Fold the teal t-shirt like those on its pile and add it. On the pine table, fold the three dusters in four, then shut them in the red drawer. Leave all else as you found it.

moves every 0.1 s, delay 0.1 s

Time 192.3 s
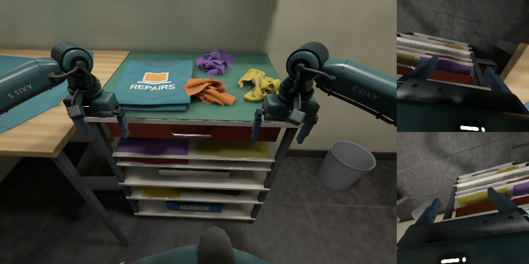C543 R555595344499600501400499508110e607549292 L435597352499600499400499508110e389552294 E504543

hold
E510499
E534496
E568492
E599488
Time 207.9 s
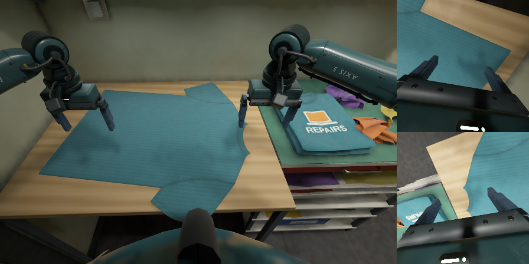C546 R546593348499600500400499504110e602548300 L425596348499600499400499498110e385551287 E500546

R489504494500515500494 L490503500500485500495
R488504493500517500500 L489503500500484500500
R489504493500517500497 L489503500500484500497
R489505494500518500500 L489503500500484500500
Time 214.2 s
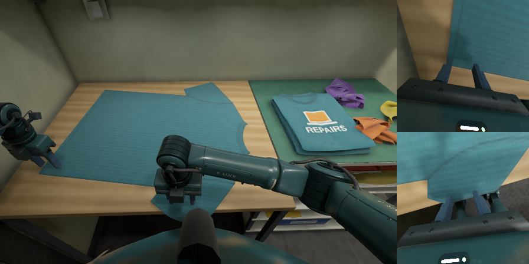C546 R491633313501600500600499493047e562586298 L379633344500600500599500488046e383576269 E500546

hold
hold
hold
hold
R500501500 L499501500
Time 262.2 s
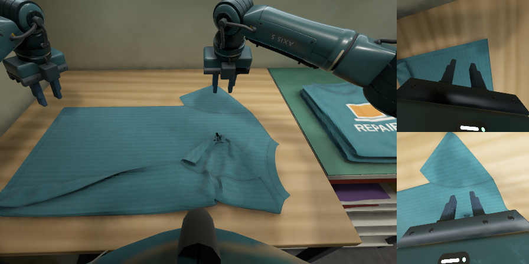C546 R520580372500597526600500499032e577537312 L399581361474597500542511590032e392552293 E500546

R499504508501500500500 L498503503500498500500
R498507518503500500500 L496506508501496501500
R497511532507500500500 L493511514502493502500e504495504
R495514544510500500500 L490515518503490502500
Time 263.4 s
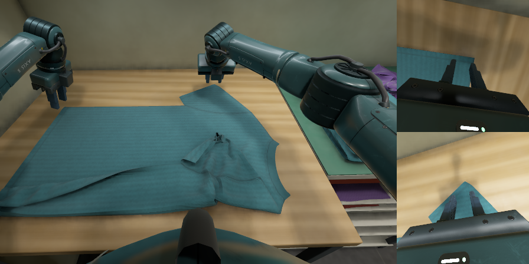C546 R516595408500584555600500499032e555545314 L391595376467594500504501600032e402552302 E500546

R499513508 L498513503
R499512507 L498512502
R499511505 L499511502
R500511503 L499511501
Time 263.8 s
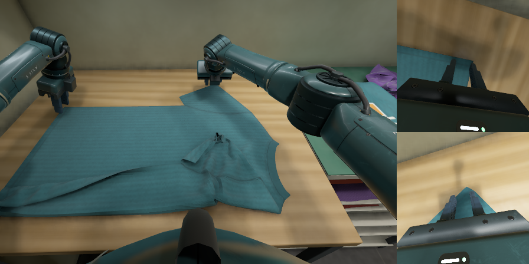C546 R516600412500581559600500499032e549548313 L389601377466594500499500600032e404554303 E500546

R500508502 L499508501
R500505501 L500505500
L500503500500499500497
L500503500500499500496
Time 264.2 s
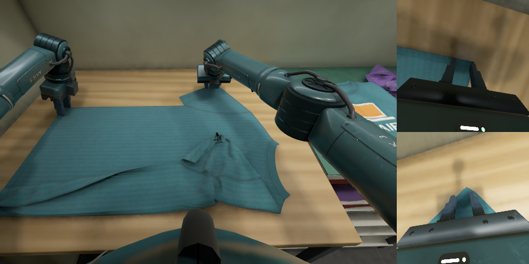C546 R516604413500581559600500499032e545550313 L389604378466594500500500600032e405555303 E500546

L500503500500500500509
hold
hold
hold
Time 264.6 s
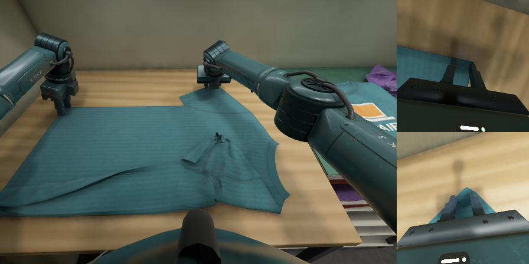C546 R516604413500581559600500499032e545550313 L389604378466594500499500600031e405555303 E500546

hold
R500502500
R500504500
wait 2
R500503500500500500497 L500503499500500500495
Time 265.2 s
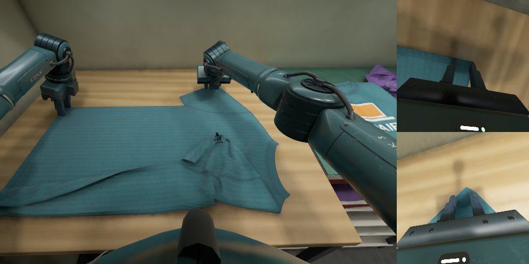C546 R516604413500581559600500499032e545550313 L389604378466594500499500600031e405555303 E500546

R500503500500500500492 L500503498500500500490
L499503498500500500490
R500503500499500500496 L499503499500500500496
L499503499
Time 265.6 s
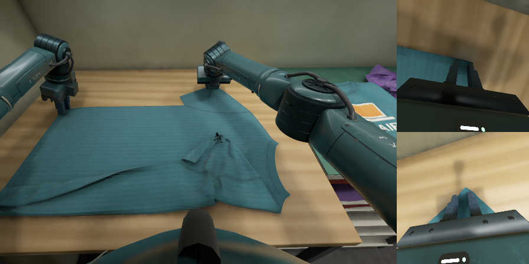C546 R516604413500580559600501499021e546550313 L389604377466594500499499600019e404555303 E500546

R501503500499500499496 L499503499500500500496
L500503498
R500503500500500500495 L500503498500500500496
hold
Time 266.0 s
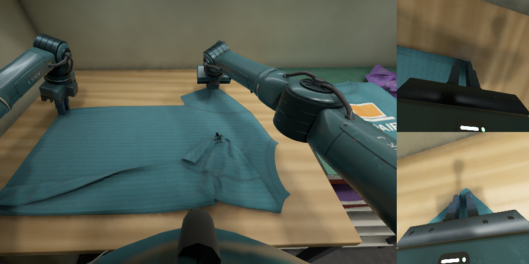C546 R516604413500581559600500500013e545550313 L389604377466594501499499600012e403555302 E500546

R501503500499501500497 L500503499499500500497
L499503498
R501503500499500499497 L499503498500500499497
L500503498
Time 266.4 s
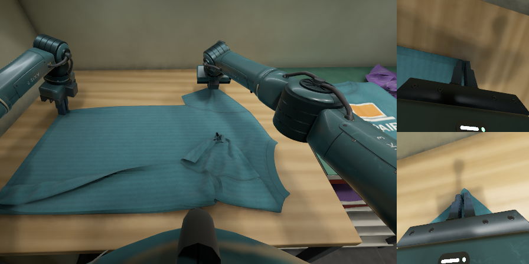C546 R516604413500581559600501499004e544550313 L389604376466594500499500600005e403556302 E500546

R500503499500500500500 L500503499
L500503498
hold
L499503498
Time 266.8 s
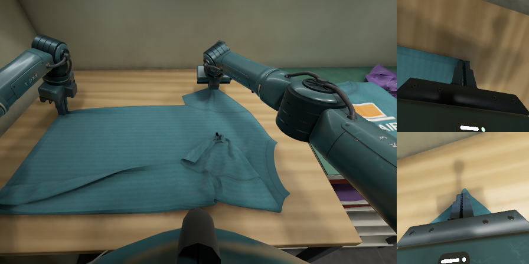C546 R516604413500580559600500499003e546550313 L389604376466594501499499600004e402556301 E500546

R501503500 L499503499499500500490
hold
hold
hold
R500500498 L500502499500500500500
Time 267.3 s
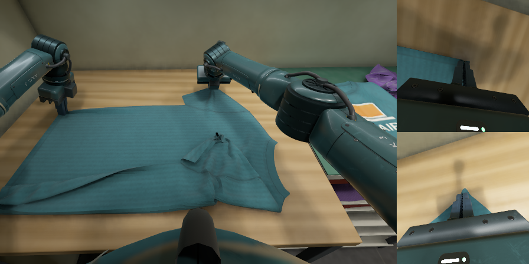C546 R516604413500580559600501500003e546550313 L389604375466594500499499600004e402556301 E500546

R501495496498500500500 L501500499
R500485493497500500500 L502497499501500500500
R500477490496500500500 L503494499
R500475487496500500500 L503492499501500500500
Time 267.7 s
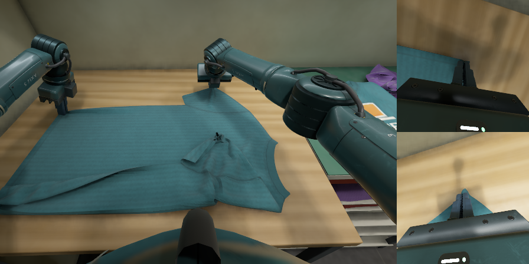C546 R516601411500582557600500499003e550548313 L390603375466594501499498600004e401556300 E500546

R501477486497500500500 L502492499502500500500
R501478485498500500500 L501493499503500500500
R500478484498500500500 L501493498503500500500
R500478483 L500493497503500500500
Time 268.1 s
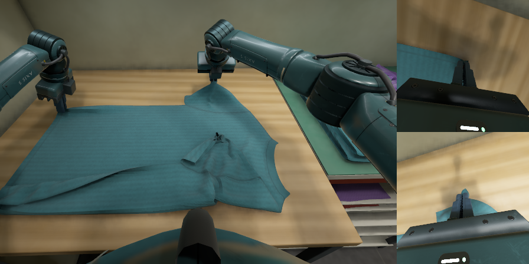C546 R516590405500584554600500500003e559543314 L391600375466594504499495600004e399556298 E500546

R500479482 L500493497503500500500
R500479481 L500493496503500500500
R500480480 L500494496503500500500
R500482479 L500495495503500499500
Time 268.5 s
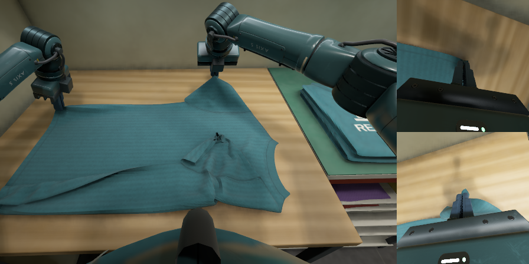C546 R516580397500585553600501500003e567538314 L391597373466594509499491600004e395556296 E500546

R500485478 L499496495503499500500
R500486478500501499500 L500496495504500500500
R500487477501501499500 L500496495505500500500
R500489476502500500500 L500497494505500500500
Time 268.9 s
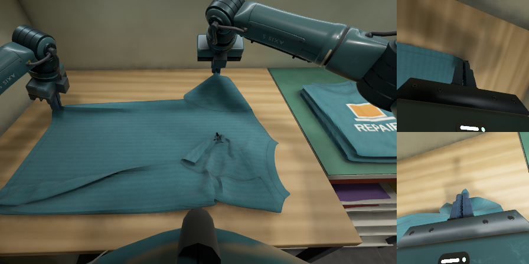C546 R516573387500584554600500499003e574534313 L391595371466593514499485599004e391556292 E500546

R501489475503500500500 L500497493505500500500
R501490474503500500500 L500497493505500499500
R500492473503500500500 L500498493504500499500
R499493473503500500500 L500498492505500500500
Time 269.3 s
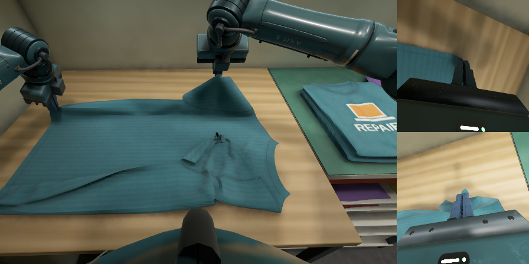C546 R516567376500582558600500499003e581532311 L391593368466592521499477597004e386557287 E500546

R500495474503500500500 L500498492505500500500
R500498474503500500500 L499499493505500500500
R500501474504500500500 L500500493505500500500
R501504475504500500500 L500501492505500500500
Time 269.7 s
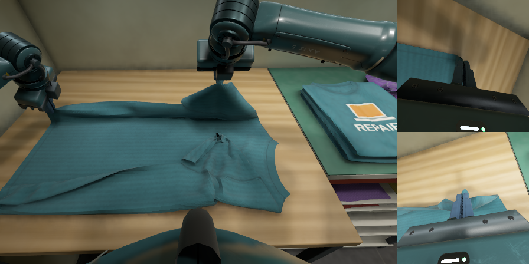C546 R515565364500578562600500499003e586532309 L391592365466590528499470595004e382557281 E500546

R500507474504500500500 L500501492505500500500
R501510475505500500500 L500502493505500500500
R501513476505500499500 L500503493505499500500
R500515476505500499500 L501503493505500499500
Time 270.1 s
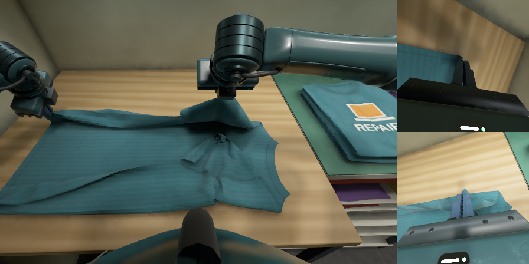C546 R516568353500573568600501499003e589533308 L391593361466587535499463593004e378558275 E500546

R500515476505500500500 L500503492505500499500
R500515478505500500500 L500503492506500500500
R500516479504500500500 L500504493506500500500
R500516481504500500500e496505502 L500504494505500500500
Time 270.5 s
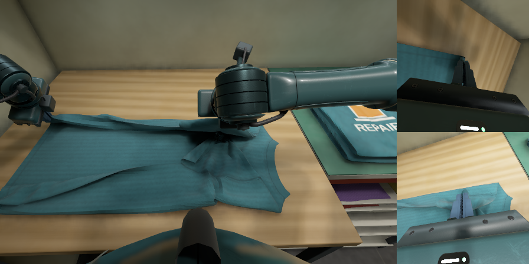C546 R516574342500568574600500499003e589537308 L391594358466584542499455589004e375557269 E500546

R500518482504500500500e494500503 L500504494504500500500
R500520483504500500500e491494504 L500505494505500500500
R501521484504500499500e488489505 L500505494505500500500
R501523485505500499500e483491506 L500506494505500500500
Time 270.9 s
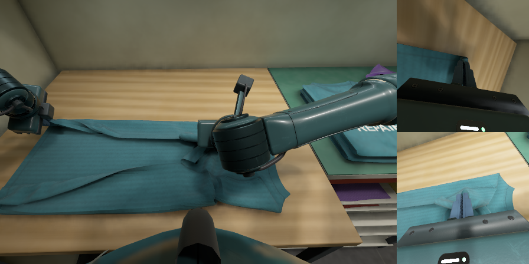C546 R515583334500563578600501499003e587538309 L391597355466581548499449586004e372556263 E500546

R500523487504500500500e481492506 L500507494505500500500
R500517491503500500500e485494505 L500505495
R501510494e488497502 L500503497502500500500
R501505497e495498501
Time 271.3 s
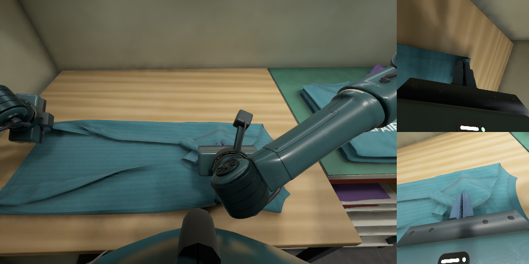C546 R515592328500558582600500499003e580534311 L391599353466578553499443582004e371555259 E500546

R500502499500500500500
hold
hold
hold
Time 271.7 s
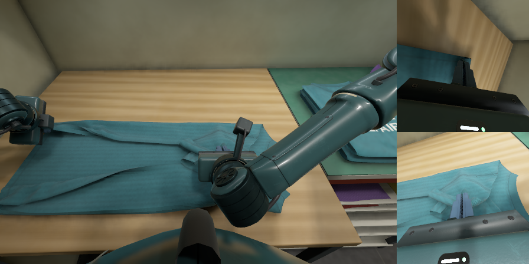C546 R515593327500557582600500499003e578534312 L391600352466577554499442582004e371555259 E500546

R500500499e497497500 L500500499
R500501497e495493501 L500500498498500500500
R500503493e493494502 L499501497496500500500
R501505490499500500500e490497501 L500502495495500500500
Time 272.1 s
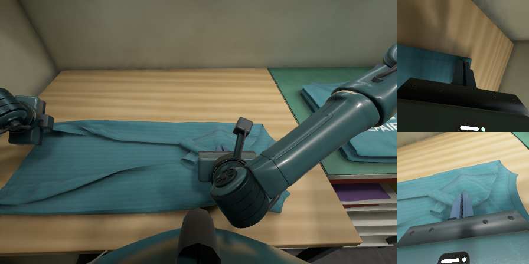C546 R515593327500557582600500499003e577532312 L391599352466578553499443582004e371555259 E500546

R500506489e490498502 L500503494494500500500
R500506488498500499500e490498502 L499503494494500500500
R500506489e489497502 L499503494494500500500
R500506489499501500500e490498503 L499503494494500500500
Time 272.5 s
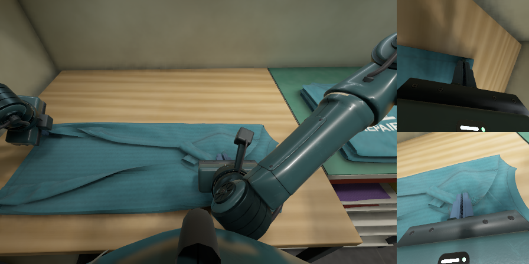C546 R515596322500559581600500500003e573531313 L390600349466582546499451587004e371555260 E500546

R500504492499501500500e491501501 L499502496496500500500
R500503495 L500501497497500500500
hold
hold
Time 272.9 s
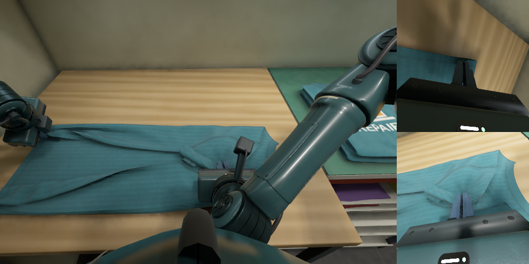C546 R515598318501560580600500499003e569531313 L390601347466585540499457590004e371555260 E500546

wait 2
R500500499500500500504 L500501500500500500509
R500500499500500500510 L500501499500500500510
L500500498500500500506
R500500500500499500510 L500499497500500500506
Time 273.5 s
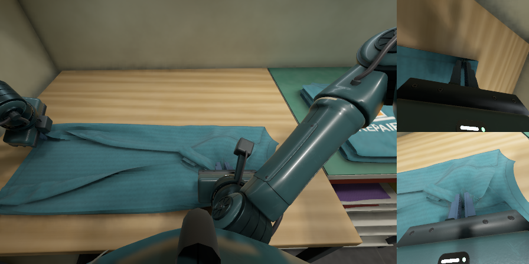C546 R515598318501560580600500499013e569532313 L390601347466585540499457590013e371555260 E500546

L500499497
R500500500500500500511 L500499497500500500511
L499499497
R501499500498500500500 L499498498499500500500
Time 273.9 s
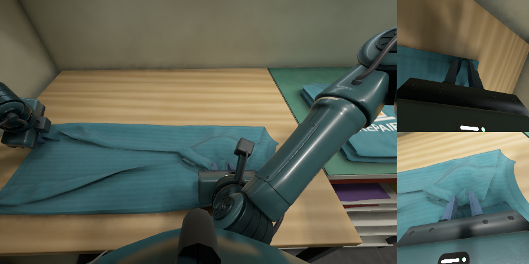C546 R515598318501560580600500500032e569531313 L390601346466585540499457590028e371554259 E500546

R501493501493500500500 L501492497494504499500
R502485502488500500500 L503484496490508499504
R503478505485500500500 L505478496488510499500
R503476507484501500500 L507477497487510498500
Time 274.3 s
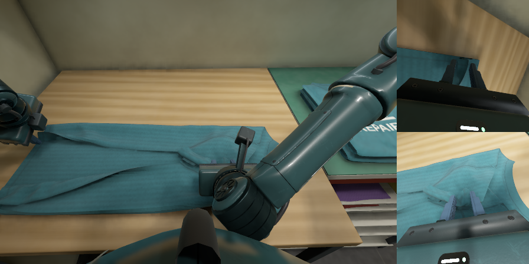C546 R516594318500568574600500500033e575527312 L391597344469589535504465593032e371553260 E500546

R504483508486501500500 L508482498489511498500
R505491509487500500500e522490490 L508489498491513497500
R507494510488500501500e521492489 L511492499492514497500
R509495511489500501500 L513493499493514497500
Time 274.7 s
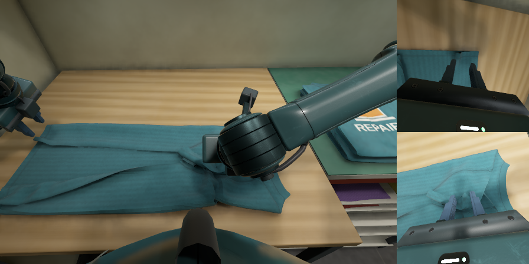C546 R518587322501582557600499499033e587520307 L394590343478595524521481596032e372552265 E500546

R511497511489500500500 L515494499493514497500
R513496512489500500500 L517494499493514496500
R516497514489500500500 L519495499493514496500
R518498515489500500500 L522495498493514497500
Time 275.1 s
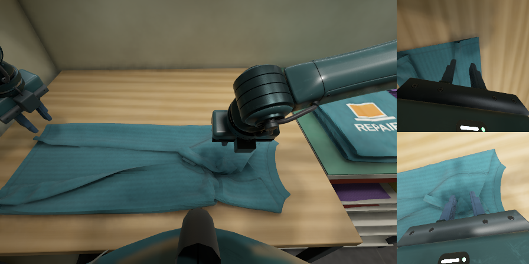C546 R523585327500591542600500500033e595519302 L401586343487598517540489591032e374552269 E500546

R519498516489500500500 L524496498493514497500
R521498517489500500500 L525498499493514496500
R522499517489500500500 L527498499493514496500e509498516
R522500517490500500500 L527498498493513497500e509494516
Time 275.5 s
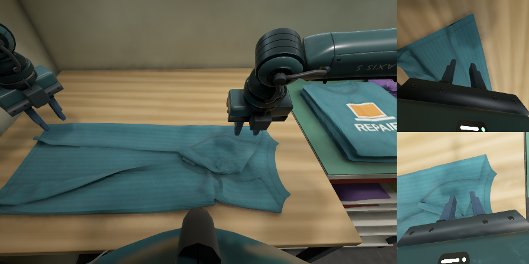C546 R531584334500597526600500500033e602521299 L411584342496600508559496581032e378554276 E500546

R518500514493500500500 L520499499495510498500e506494511
R511500509495500500500 L513500499497506499500e503496506
R505500504 L506500500
hold
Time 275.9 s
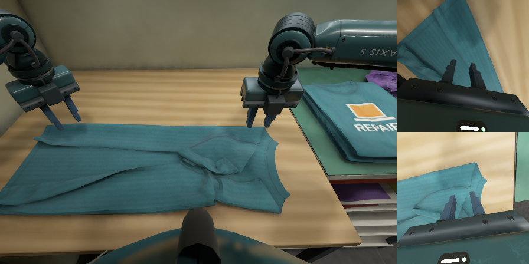C546 R539584340499599514600501500033e604523297 L420584341499600500571500570032e381552282 E500546

L500500500500500499500
hold
hold
hold
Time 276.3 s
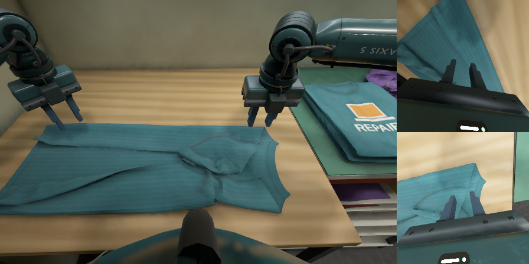C546 R539584340499599514600501500033e605523297 L421584341500600500571500570032e381552282 E500546

R500496500e499494500 L500496500e500496500
R500490500e499488500 L500490500e500489500
R500483500e499483500 L500483500e500483500
R500478500e499480500 L500478500e500481501
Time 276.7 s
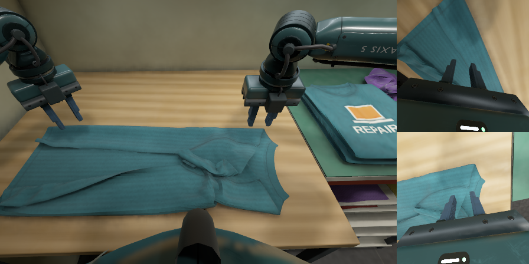C546 R539584340500599514600500500033e604523297 L421584341500600500571500570032e381552282 E500546

R500477500e500480500 L500477500e501481501
R500479499e500480500 L500479500e500480500
R500481500e500480500 L500481500e500480500
R500481500e499481501 L499481500e500481500
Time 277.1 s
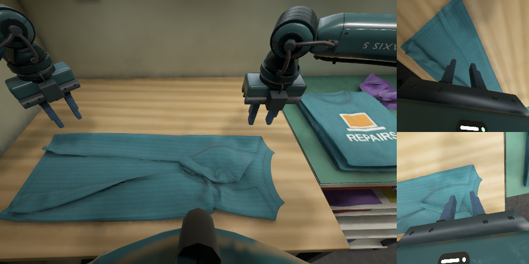C546 R539582340500599514600500500033e604523297 L421583341500600500571500570032e381552282 E500546

R500479500e499480501 L500479500e500480500
R500479500e500479500 L500480500e500479500
R500480500e500480500 L500480500e500479500
R500481500e500480500 L500480500e500479500
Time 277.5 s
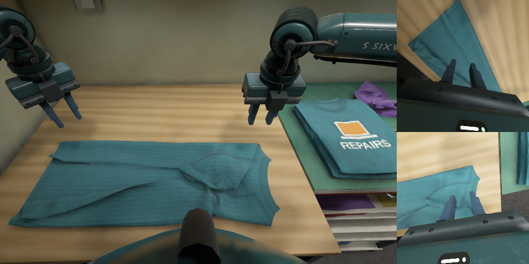C546 R539582340500599514600500500033e604523297 L421583341500600500571500570032e381552282 E500546

R500480500e499480500 L500480500e500479500
R500481500e499481500 L500481500e500481500
R500484500e500483501 L500484500e500483499
R500491500e500486501 L500490500e500486499
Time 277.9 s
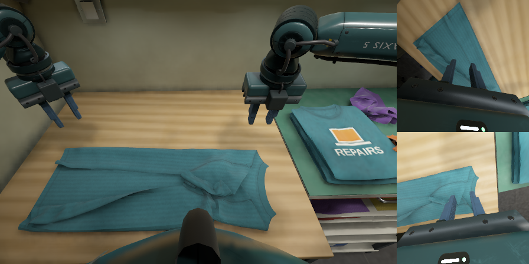C546 R539582340500599514600500500033e604522297 L421582341500600500571500570032e381552282 E500546

Re501494500
R500500500
L500500500
hold
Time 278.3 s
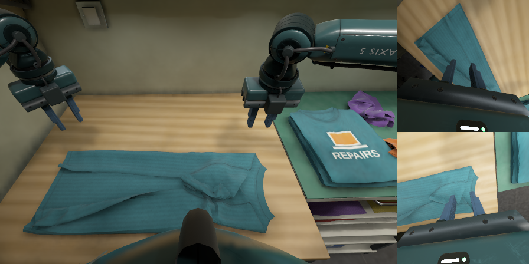C546 R539584340499599514600501500033e604522297 L421585341500600500571500570032e381552282 E500546

hold
R501501499500498499500
R502503498499495499503
R503506497498490499500
R503508496498485499500
